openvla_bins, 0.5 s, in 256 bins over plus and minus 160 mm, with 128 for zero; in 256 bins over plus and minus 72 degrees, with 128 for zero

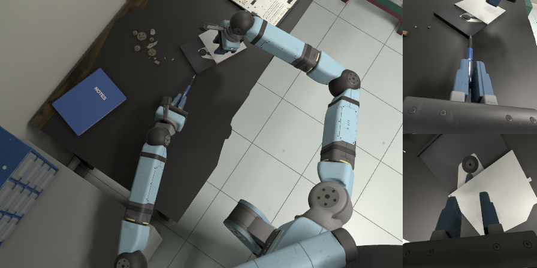R 64 -306 1661, -37 26 89, -9 -96 25, 30. L -70 -113 1612, 39 -74 55, 91 42 -8, 9. Camera 2326, 4 -27 -96

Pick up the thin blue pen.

143 105 140 125 131 151 81 121 126 137 128 128 128 0
